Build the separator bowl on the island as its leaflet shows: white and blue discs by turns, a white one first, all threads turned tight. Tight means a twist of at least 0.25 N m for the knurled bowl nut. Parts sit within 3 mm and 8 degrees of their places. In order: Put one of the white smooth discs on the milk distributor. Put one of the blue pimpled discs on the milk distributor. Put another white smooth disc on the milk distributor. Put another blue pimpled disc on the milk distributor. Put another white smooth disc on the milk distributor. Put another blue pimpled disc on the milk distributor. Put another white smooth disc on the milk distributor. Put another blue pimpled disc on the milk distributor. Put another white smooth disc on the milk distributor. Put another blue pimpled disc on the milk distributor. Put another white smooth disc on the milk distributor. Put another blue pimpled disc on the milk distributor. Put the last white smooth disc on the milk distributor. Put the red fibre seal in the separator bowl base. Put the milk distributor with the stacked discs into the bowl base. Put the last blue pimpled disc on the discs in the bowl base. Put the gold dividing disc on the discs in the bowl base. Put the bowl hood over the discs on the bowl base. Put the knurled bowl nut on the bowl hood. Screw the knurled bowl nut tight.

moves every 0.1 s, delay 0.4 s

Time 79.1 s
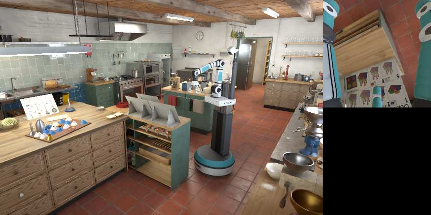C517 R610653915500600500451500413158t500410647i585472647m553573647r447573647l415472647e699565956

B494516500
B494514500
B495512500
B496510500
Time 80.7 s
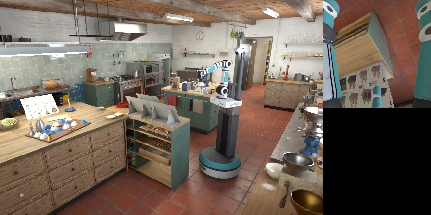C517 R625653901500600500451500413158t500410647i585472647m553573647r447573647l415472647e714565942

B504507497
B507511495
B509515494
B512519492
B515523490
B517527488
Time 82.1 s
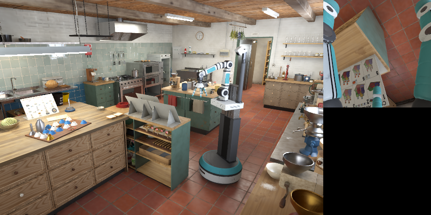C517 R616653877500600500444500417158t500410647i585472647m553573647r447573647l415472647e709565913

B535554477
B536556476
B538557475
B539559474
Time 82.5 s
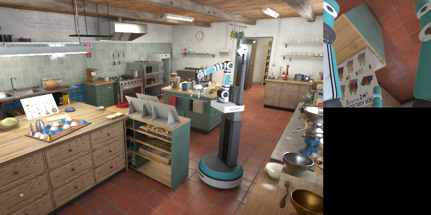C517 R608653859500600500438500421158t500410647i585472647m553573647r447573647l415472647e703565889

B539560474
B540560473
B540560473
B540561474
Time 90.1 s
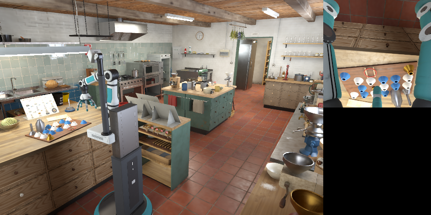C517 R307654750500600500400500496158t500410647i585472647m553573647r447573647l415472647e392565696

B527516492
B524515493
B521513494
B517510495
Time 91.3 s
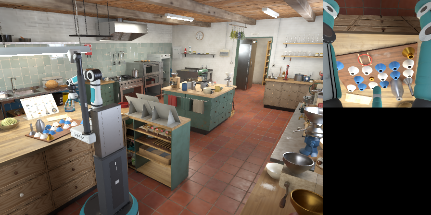C517 R276654758500600500400500502158t500410647i585472647m553573647r447573647l415472647e355565699

hold
B502500500
B510498499
B520497498
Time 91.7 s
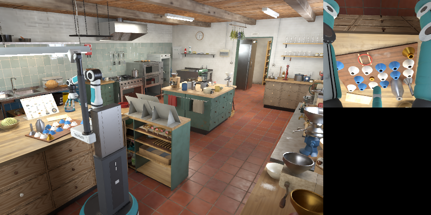C517 R276653758500600500400500502158t500410647i585472647m553573647r447573647l415472647e355565699

B530495498
B538494497
B544493496
B548492496
B550492496
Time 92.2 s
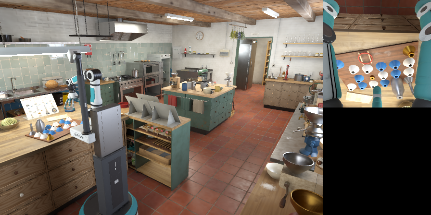C517 R274653761500600501400500502158t500410647i585472647m553573647r447573647l415472647e352565702

B549492495
B546492495
B542493496
B535495497
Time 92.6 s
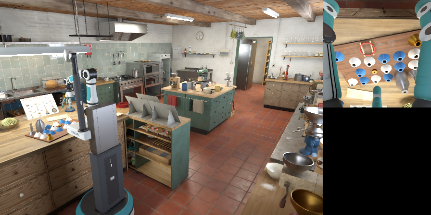C517 R261653776500600500400500503158t500410647i585472647m553573647r447573647l415472647e338565716

B526496498
B517497499
hold
hold
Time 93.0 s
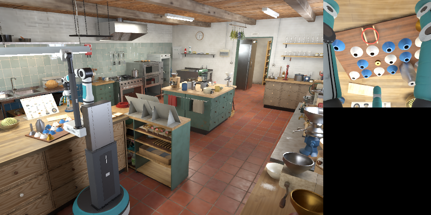C517 R247654793500600500400500505158t500410647i585472647m553573647r447573647l415472647e324565731

hold
hold
hold
hold
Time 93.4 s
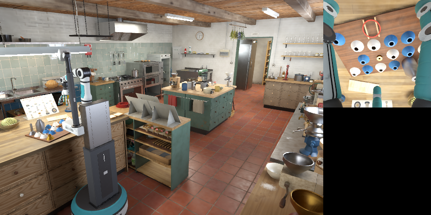C517 R242654800500600500400500505158t500410647i585472647m553573647r447573647l415472647e319565737

hold
hold
hold
Ri505499498l495499498
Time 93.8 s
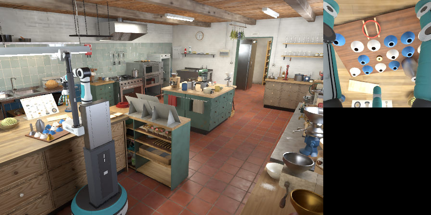C517 R242654799500600500400500505158t500410647i585472647m553573647r447573647l415472647e319565737

Ri513496493l487496493
Ri519494489l481494489
Ri518494489l482494489
Ri512496491l488496491
Ri509497492l491497492
hold
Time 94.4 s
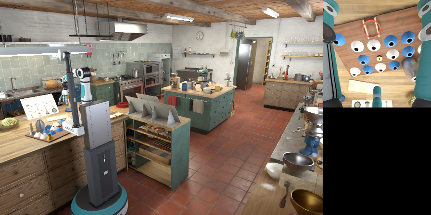C517 R242653799500600500400500505158t500410647i590471645m553573647r447573647l410471645e319565737

Ri504499497l496499497
R499500500t500502500i505498495m499499500r501499500l495498495
R492503499500502501500t500505500m497496500r503496500
R483507498500504501500t500508500m495493500r505493500
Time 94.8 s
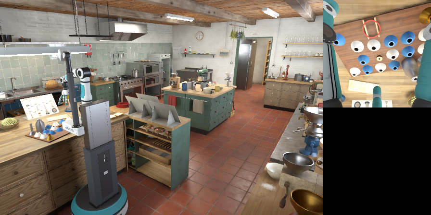C517 R242653799500600500400500505158t500410647i608465634m553573647r447573647l392465634e319565737

R476510497501506501500t500510500m494492500r506492500
R471512497501507502500t500510500m494492500r506492500
R470512497501507503500t500508500m494492500r506492500
R471512496501507503500t500506500m494491500r506491500
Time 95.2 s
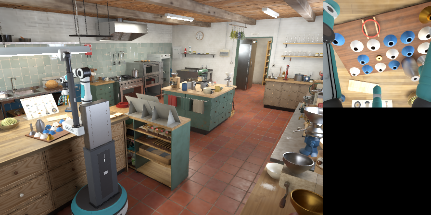C517 R241654799500600500400500506158t500413647i611464630m551571647r449571647l389464630e318564738

R471511495501508502500t500505500m494491500r506491500
R471511496501508502500t500506500m494491500r506491500
R471512496501507503500t500507500m494491500r506491500
R471512496501507503500t500508500m493491500r507491500
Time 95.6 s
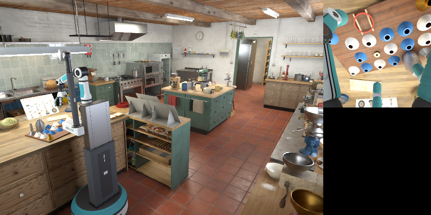C517 R228659797498600502401498516134t500425647i613463629m544561647r456561647l387463629e311564744

R471511496501507503500t500508500m493491500r507491500
R472511496500507503500t500508500m493491500r507491500
R472511496500507503500t500508500m493491500r507491500
R471511496501507502500t500508500m493491500r507491500
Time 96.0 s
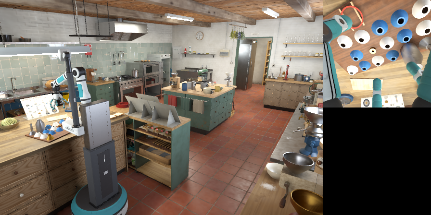C517 R214665795496600504404495528111t500433647i613463629m536550647r463550647l387463629e301565749

R471511496501507502500t500509500m493490500r507490500
R471512496501507503500t500510500m493490500r507490500
R472511496501507503500t500510500m493490500r507490500
R472511496501507502500t500511499m493490499r507490499
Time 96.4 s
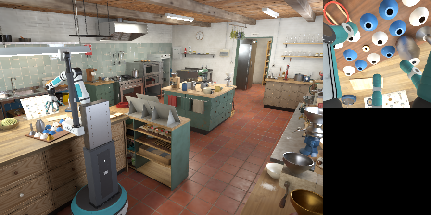C517 R201670793493600505408491538087t500443647i613463629m528539647r472539647l387463629e291567753

R471511496501507503500t500511499m493490499r507490499
R471511495501507503500t500511500m493491500r507491500
R472511496501507502500t500511500m497496500r503496500
R472511496501507502500t500511500m497496500r503496500
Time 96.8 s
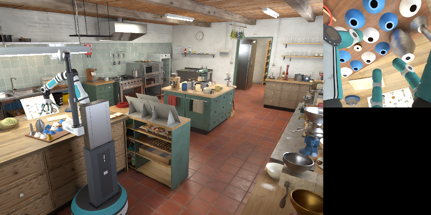C517 R187676792491599508413488548060t500455647i613463629m520528647r480528647l387463629e279570755

R471511495501507503500t500511500m498497500r502497500
R471511495501507503500t500506500m499499500r501499500
R471511496501507503500t500503498i498501502m497495498r503495498l502501502
R471511496501507503500t500501500i501500500m499499500r501499500l499500500
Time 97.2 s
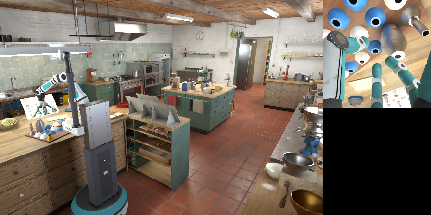C517 R173681790490599511419485557034t500469647i613463629m513518647r487518647l387463629e268576757

R472511496501507502500t500504500
R472511496501507502500t500502500i500500501m499499499r501499499l500500501
R471511496501507503500t500500501i499500500m501500500r500501500l501500500
R472511495501507503500t500499500m501500500r499500500
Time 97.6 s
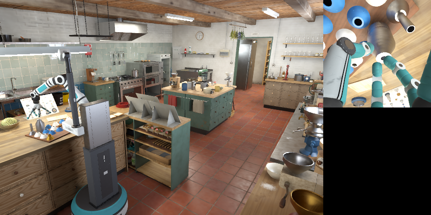C517 R159687788488598514427482566023t500478646i612463629m511515647r489515647l388463629e257583757

R475510496501506502500t500501501i501500499r499501501l499500499
R480507497501505502500t500502500i504499496m500501500l496499496
R490503498i504499496l496499496
hold
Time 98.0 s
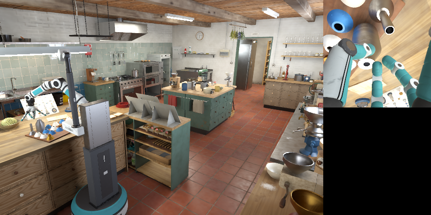C517 R145692786487598516435479573019t500481646i612464630m510513646r490514646l388464630e247593757

Ri502499498l498499498
hold
hold
Ri503499497l497499497
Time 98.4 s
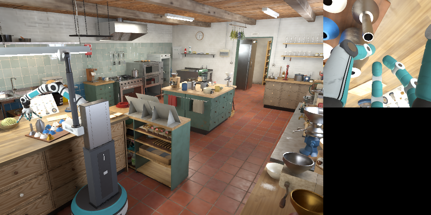C517 R136696785486597518441477578020t500482647i610464632m510514646r489515647l390464632e240601756

R505498499499500500500i503499497l497499497
R513497495498500499500
R523502490498499498500
R533514485497498497500
R539523483495498496500
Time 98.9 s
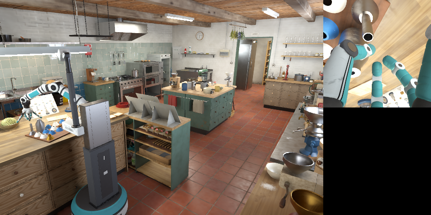C517 R136696785486597518441477577020t500482647i610464631m510514646r489515647l390464631e240600756

R541526482494498496500
R541527482495498496500
R540526482495498496500
R540526482495498496500
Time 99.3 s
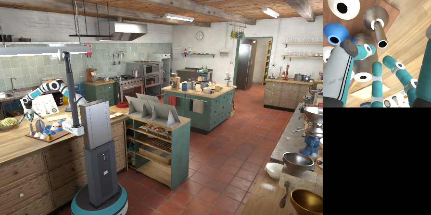C517 R145699780489598515439481577020t500482647i611464631m510515646r489515647l389464631e245595755

R541526483495498495500
R534525485495499496500
R523524490497499498500
R513518495
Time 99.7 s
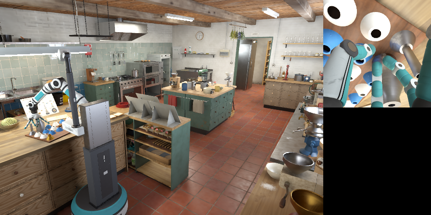C517 R163711772494600507436491576020t500482647i611464631m510515646r489515647l389464631e249590754

R506508498499500499500
hold
hold
hold
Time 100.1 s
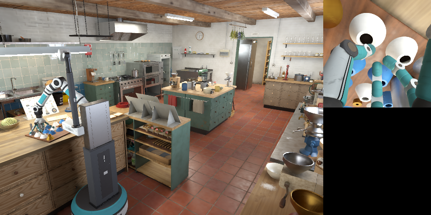C517 R177723765499600501434499575020t500482647i611464631m510515646r489515647l389464631e250589753

hold
R501504501
R502510502
R502512501
R501510500
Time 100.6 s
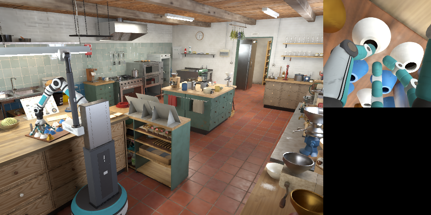C517 R178725764500600500434500575020t500482647i611464631m510515646r489515647l389464631e249590754

R502505500
hold
hold
hold
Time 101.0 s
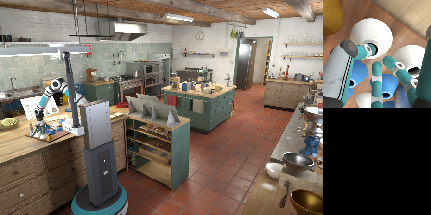C517 R179730765500600500434500575020t500482647i611464631m510515646r489515647l389464631e247592754

Rt500502500m499499501r502498500
Rt500505500m498496500r504495500
R501499500t500505500m497496500
Rt500505500m497495500r503495500
Rt500502499i502500498m499499499r502498498
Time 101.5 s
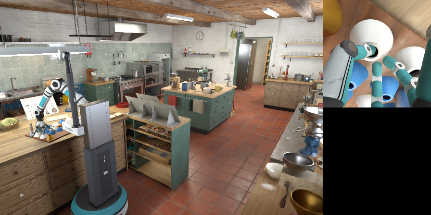C517 R179731765500600500434500575020t500482647i611464631m510515646r489515647l389464631e247592754

Rt500505498i500500499m497497498r503496497l500500499
Rt500507495i497501502m496495496r505494495l503501502
Rt500508495i495502504m496494496r505493496l506502505
R501498500i495502504l505502504
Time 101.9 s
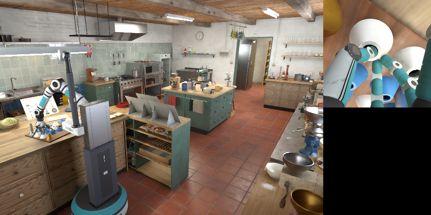C517 R179731765500600500434500575010t500487647i611464631m508510647r493510648l389464631e247592754

R501490500i497501503l504501503
R502480500i499500501m496495497
R501466501t500506497l501500500
R498456502i499500501
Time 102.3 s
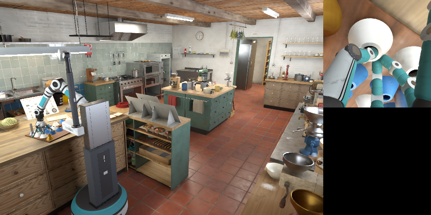C517 R179731765500600500434500575007t500489645i603467637m507509646r493509646l396466637e247592754

R488456507501501501500
R477462512503501503500
R466471517505501504500
R460479519506502504500
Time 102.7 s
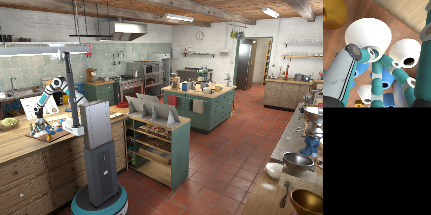C517 R178720765500600500434500575005t500490645i601467639m507508646r494508646l402468641e251588753

R458482520505502504500
R459482520505502505500
R460482520506502505500
R460484519506502505500
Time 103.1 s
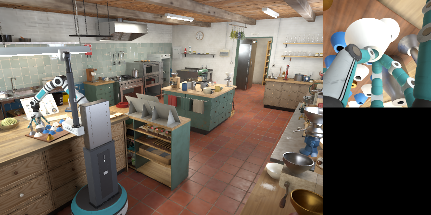C517 R166705771495600505436493576005t500490645i599468641m507508646r494508646l405469643e254585753

R466497517505502505500
R474512513504502504500
R486519507
R497519502
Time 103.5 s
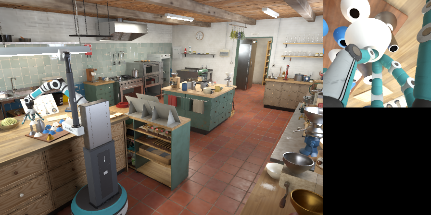C517 R147697780490599514439483577005t500490645i599468641m507508646r494508646l405469643e246593755

R502511500
hold
hold
Rr506494496
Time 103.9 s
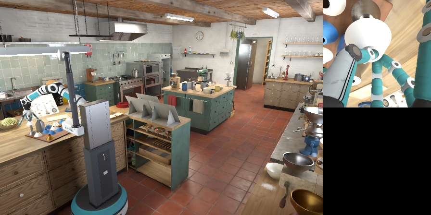C517 R136703785486597518441477578005t500490645i599468641m507508646r494508646l405469643e239602757

hold
hold
hold
R503498500
hold
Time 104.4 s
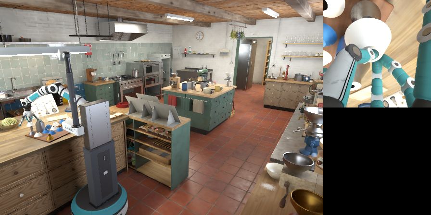C517 R137705785486597518441477578005t500490645i599468641m507508646r494508646l405469643e238603757

hold
hold
R501499500
R501499501
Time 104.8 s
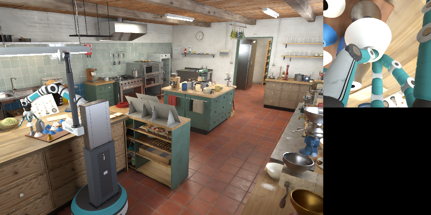C517 R137705785486597518441477578005t500490645i599468641m507508646r494508647l405469643e238603757

hold
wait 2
Rt500503499i501500500m498498499r503497498l498499499
Rt500501500m500499500r500499500l499500500
Rt500499500m500501500r500501500
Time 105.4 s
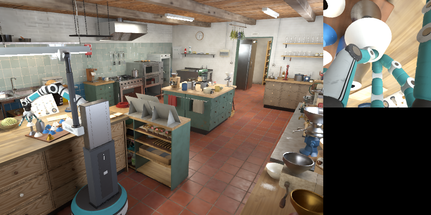C517 R137705785486597518441477578005t500490645i599468641m507508646r494508647l405469643e238603757

Rm500501499r500501499
Rt500499499i499500501m501501499r499501499
Rt500499500i500500501m501501500r499501500l498499499
Rt500495500i502499499m502503500r497504500l496498497
Rt500496500
Ri506498495m501503500r497504500l491497493
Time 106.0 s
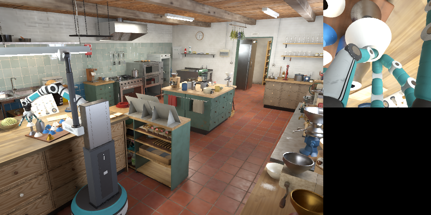C517 R137705785486597518441477578008t500488646i599468641m508509646r493510647l406469644e238603757

Rt500499501i510497492m501502501l489497492
Rt500499501i510497492m500502501r499501500l489497492
Ri508497493l491497493
Rl494498495
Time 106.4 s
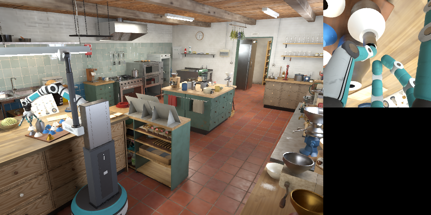C517 R137705785486597518441477578015t500484646i600468640m510512645r491512646l404468642e238603757

Ri502499498
Ri502499498l498500498
R505495500
R510487500499500499500l499500499
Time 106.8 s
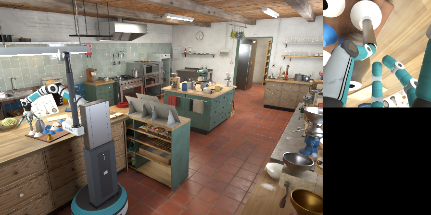C517 R137705785486597518441477578019t500483647i610464631m510514646r490514646l391464633e238603757

R521489501498499498500i501500499
R534502502497498498500
R543512502496498497500
R546515502495499496500
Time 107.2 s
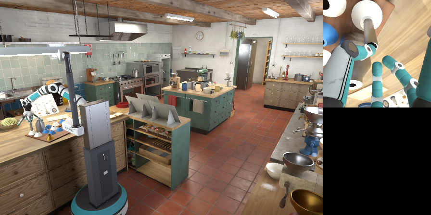C517 R138703785486597518441477578019t500483647i612463630m510514646r490514646l388464630e239602757

R546515502495499496500
R545515502496498496500
R545515502496498496500
R546515502495499496500
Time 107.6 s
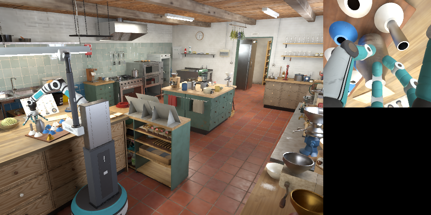C517 R153705786490599513439483577019t500483647i611464631m510514646r490514646l387464629e246594758

R545515502495498496500
R544516502496498496500
R535520501497499497500
R518523501498500498500
